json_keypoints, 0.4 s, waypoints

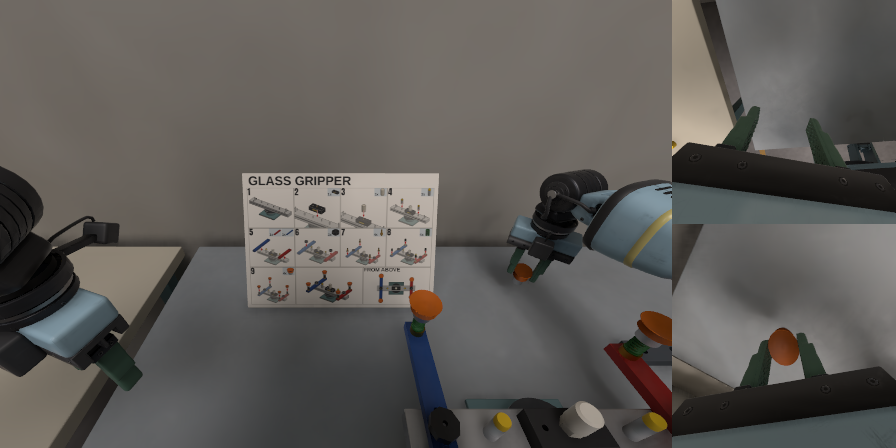R 607 -417 79, 0 0 -100, -59 -81 0, 34. L 338 267 212, -1 0 -100, -31 -95 0, 62. Base. Camera 187 0 535, 79 0 -61, 0 -100 0
{"right": {"points": [607.1, -417.0, 199.0, 623.2, -395.2, 79.1, 591.8, -438.7, 79.0]}, "left": {"points": [339.3, 267.0, 332.1, 324.9, 228.1, 212.2, 350.6, 306.1, 211.9]}, "base": [0.0, 0.0, 0.000]}

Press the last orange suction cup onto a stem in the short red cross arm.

{"right": {"points": [537.0, -428.3, 270.8, 551.1, -407.2, 150.9, 523.1, -447.8, 150.7]}, "left": {"points": [338.9, 266.7, 332.2, 324.6, 227.9, 212.3, 350.3, 305.9, 212.1]}, "base": [0.0, -0.2, 0.000]}
